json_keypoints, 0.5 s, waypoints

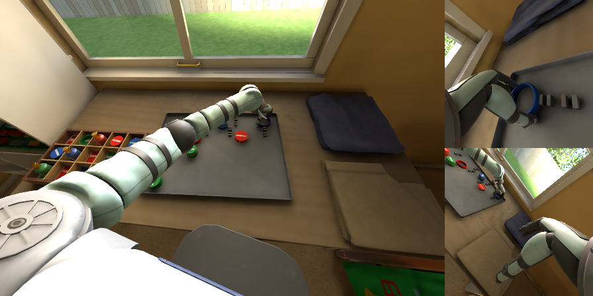R 298 -365 341, -1 0 -100, 92 39 -1, 81, tips 13 -10 103, 18 89 104, 3 90 105. L 678 29 18, 0 0 -100, -84 54 0, 42, tips 13 -3 105, 13 -78 106, 5 -37 62. Camera 158 24 548, 51 22 -83, 32 -95 -6
{"right": {"points": [298.9, -364.4, 461.5, 251.7, -383.9, 341.8, 344.5, -345.2, 341.1], "thumb": [12.6, -10.4, 103.3], "index": [17.8, 89.0, 104.3], "middle": [3.4, 89.6, 105.3]}, "left": {"points": [678.4, 29.4, 137.9, 652.0, 46.0, 17.9, 704.4, 12.6, 17.9], "thumb": [12.6, -2.7, 104.5], "index": [12.6, -77.8, 105.6], "middle": [5.1, -36.9, 61.8]}}

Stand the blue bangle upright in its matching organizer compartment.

{"left": {"points": [678.5, 28.8, 156.4, 659.0, 40.9, 36.4, 697.5, 16.5, 36.3], "thumb": [13.6, -14.3, 105.0], "index": [12.6, -66.8, 106.6], "middle": [5.1, -37.0, 56.6]}}
